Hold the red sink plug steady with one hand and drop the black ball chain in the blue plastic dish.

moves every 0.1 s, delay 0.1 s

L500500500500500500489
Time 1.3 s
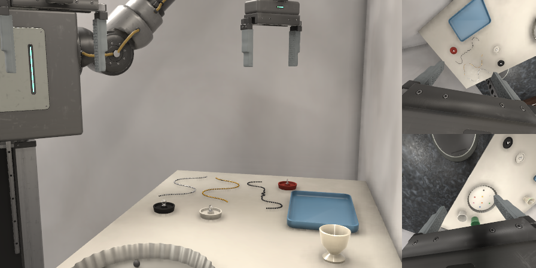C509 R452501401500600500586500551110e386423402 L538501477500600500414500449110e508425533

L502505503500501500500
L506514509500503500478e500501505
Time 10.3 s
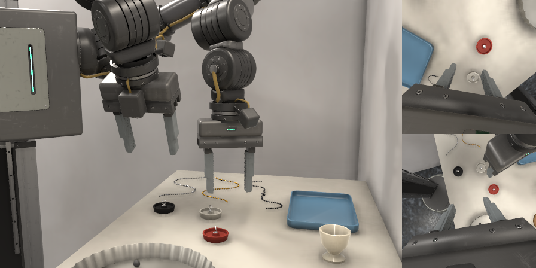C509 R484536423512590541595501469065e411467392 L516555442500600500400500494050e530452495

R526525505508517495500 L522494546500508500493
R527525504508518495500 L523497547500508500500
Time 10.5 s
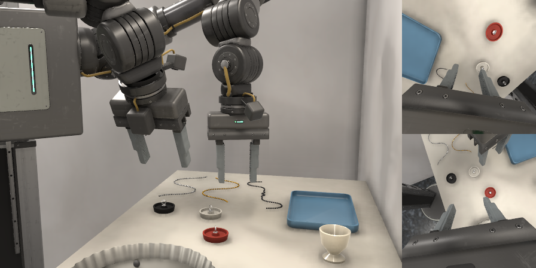C509 R488540425518588544592501461065e411471391 L519554448500600500400500498049e531453500

R527525502508518495500 L523499548500508500492
R528524501507517495500 L522501548501508499500
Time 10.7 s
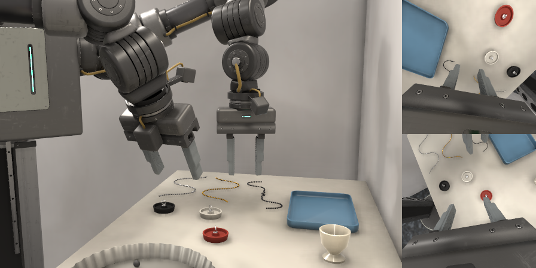C509 R493545425526585546587500450065e411478389 L524553458500600499400500504042e533455512

R527523498507517494500 L522503546501508499492e498517550
R524521497506515494500 L519506541501508500500e494508540
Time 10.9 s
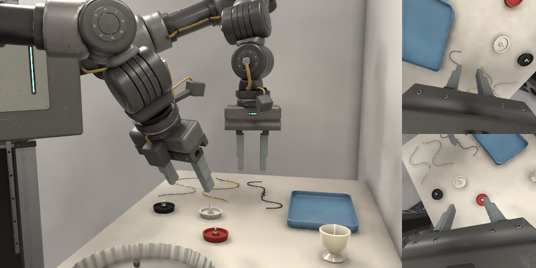C509 R500551426536581547579501438065e412488388 L529553470500600499401500511027e533461529

R520518496505513494500 L516508534501506500500e494507532
R515513497503510495500 L512508525501505499500e496507522
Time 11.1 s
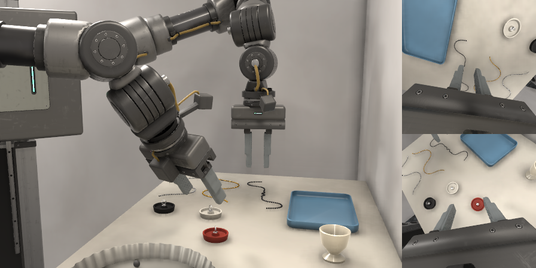C509 R505556425543578546572501431065e412493388 L533555478499600499401500517026e531462536

R510509497502507497500 L509507517501503499500e498507514
R506504498501504498500 L505505510e498499505
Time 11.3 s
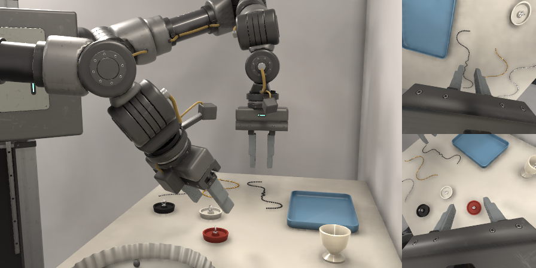C509 R508558425549575545567500426065e412496388 L535556482500600499402500520026e531464539

R503502499 Le498495500
hold
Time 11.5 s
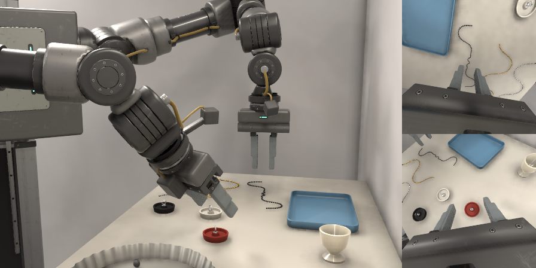C509 R509559424550574544566500425065e411497388 L536557484500600500402500520026e530463539

L500499500
hold
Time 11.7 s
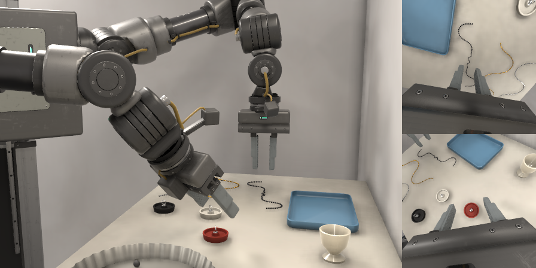C509 R509559424551574544566500424065e412497388 L536557484500600500402500520026e530463539

hold
L500500500500501500500
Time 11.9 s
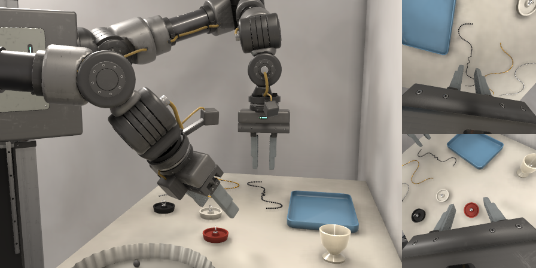C509 R509559424551574544566500424065e411497388 L536557484500600500402500520026e530463539

hold
hold
